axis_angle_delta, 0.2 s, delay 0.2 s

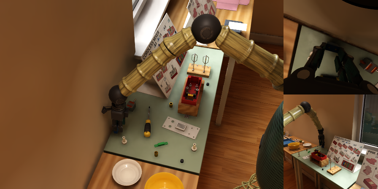R 855 46 63, 7 2 -100, 23 -97 0, 37. Base. Camera 286 888 1393, 31 -60 -74, -91 -42 -4

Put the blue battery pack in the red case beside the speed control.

position: -2.9 -3.1 6.4; rotation: -0.02 0.01 1.00 13.0; gripper: 3.1
base: 0.0 0.0 0.0
